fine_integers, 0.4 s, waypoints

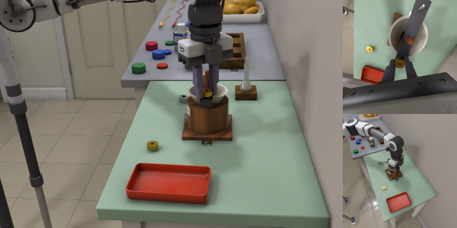R 727 -335 130, 0 0 -100, 92 40 0, 25. Camera 637 -1213 512, 1 90 -44, 100 -4 -5
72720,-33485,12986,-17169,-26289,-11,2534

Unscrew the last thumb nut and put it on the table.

72802,-33666,12892,-3891,-31151,-3,0
